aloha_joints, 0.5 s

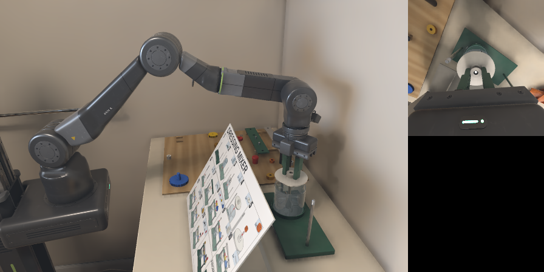R joints 15 61 39 0 80 -45, 718 -247 148, 0 0 -100, 50 -87 0, 25. Torso joints 531. Base. Camera 332 -893 632, 19 88 -44, 97 -23 -5
[0.267, 1.064, 0.679, 0.001, 1.398, -0.788, 0.23, 0.531, 0.000, 0.000, 0.000]

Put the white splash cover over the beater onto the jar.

[0.267, 1.093, 0.710, 0.001, 1.337, -0.788, 0.18, 0.531, 0.000, 0.000, 0.000]
